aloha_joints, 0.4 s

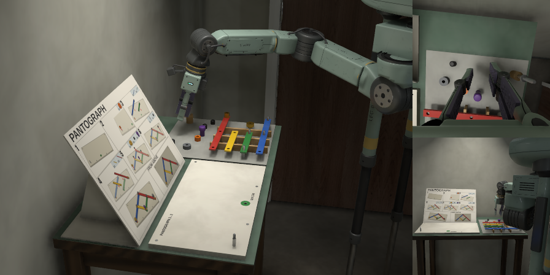R joints 98 99 -85 84 -90 81 31, 604 -521 75, 21 -20 -96, -69 -72 0, 34. Torso joints 618. Base. Camera 1481 759 706, -55 -72 -42, -79 61 0
[1.708, 1.731, -1.491, 1.465, -1.567, 1.412, 0.540, 0.28, 0.618, 0.000, 0.000, 0.000]

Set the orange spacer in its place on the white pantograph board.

[1.744, 1.700, -1.454, 1.497, -1.514, 1.407, 0.238, 0.28, 0.618, 0.000, 0.000, 0.000]
